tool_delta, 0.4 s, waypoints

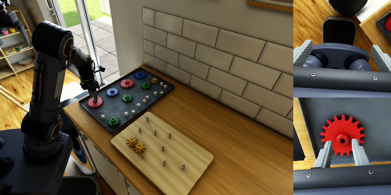R -309 660 742, 0 100 1, 71 0 -70, 36. L -600 341 755, 0 100 0, 100 0 1, 110. Base. Camera 1627, -1 67 74, 100 2 0

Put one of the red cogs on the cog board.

R498501527500500500500 L500500500500500500500 B500500500
